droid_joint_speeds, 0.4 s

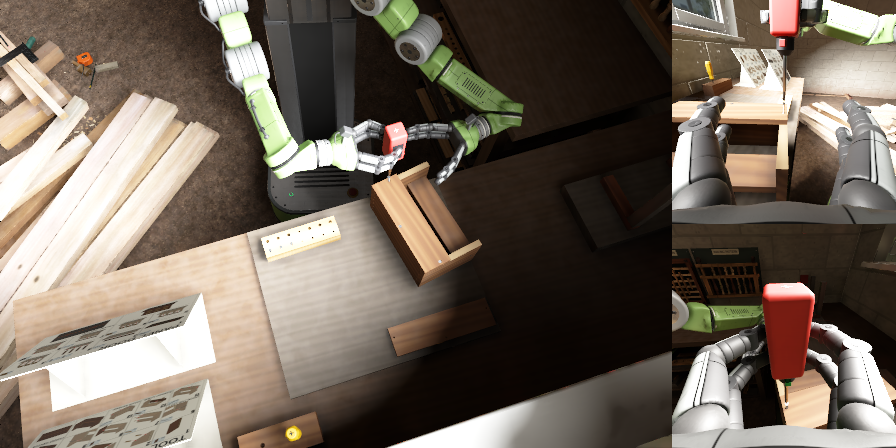R joints -20 -2 49 56 111 -102 45, 455 197 1147, -20 97 -16, 98 20 1, 35, tips 18 -22 144, 18 28 147, -18 28 147, -18 -22 144. L joints 56 -10 51 34 154 -165 56, 410 299 1011, 44 -90 -3, -90 -44 0, 126, tips 18 74 147, 18 -74 147, -18 -74 147, -18 74 147. Torso joints 822. Base. Camera 1091 74 2208, -38 -1 -92, 2 100 -2

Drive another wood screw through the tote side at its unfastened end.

[0.00, 0.02, -0.03, -0.02, 0.00, 0.01, -0.04, 0.84, 0.000, 0.000, 0.000, 0.000, 0.000, 0.000, 0.000, 0.000, 0.000, 0.000, 0.000, 0.000, 0.00, 0.01, -0.01, 0.00, 0.00, 0.00, 0.00, 0.00, 0.000, 0.000, 0.000, 0.000, 0.000, 0.000, 0.000, 0.000, 0.000, 0.000, 0.000, 0.000, 0.000, 0.000, 0.000, 0.000]
